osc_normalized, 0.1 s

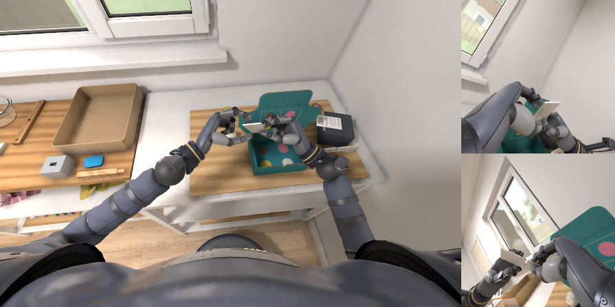R 435 -97 237, 4 100 1, 88 -4 47, 0, tips 15 40 124, 24 53 125, 7 53 125, -10 43 56, -22 42 51. L 414 -46 273, 10 -98 -14, -88 -2 -47, 28, tips 15 -25 125, 23 -68 126, 6 -68 125, -10 -40 66, -21 -39 60. Base. Camera 117 0 638, 51 0 -86, -1 -100 0

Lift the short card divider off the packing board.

[0.000, 0.000, 0.000, 0.000, 0.000, 0.000, 1.00, 0.000, 0.000, 0.000, 0.000, 0.000, 0.000, 0.000, 0.000, 0.000, 0.000, 0.000, 0.000, 0.000, 0.000, 0.000, 0.000, 0.000, 0.000, 0.000, 0.000, 0.000, 0.64, 0.000, -0.006, 0.000, 0.000, 0.006, 0.000, 0.000, 0.006, 0.000, 0.000, 0.000, 0.000, 0.000, 0.000, 0.000, 0.000, 0.000, 0.000]
